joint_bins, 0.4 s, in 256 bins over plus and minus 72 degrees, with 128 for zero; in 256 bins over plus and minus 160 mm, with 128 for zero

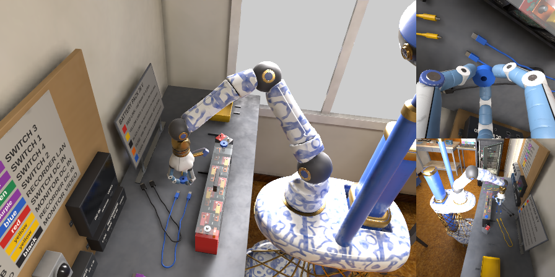R joints 41 41 57 104 -41 59 -57, 510 0 138, -1 -1 -100, 1 100 -1, 25, tips 0 -22 146, 17 9 146, -17 10 146. Torso joints 557. Base. Camera 304 771 1075, 11 -73 -67, -99 -16 2

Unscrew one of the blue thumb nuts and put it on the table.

118 138 100 108 136 122 182 17 128 128 128 128 128 128 127 127 127 128 128 128 128
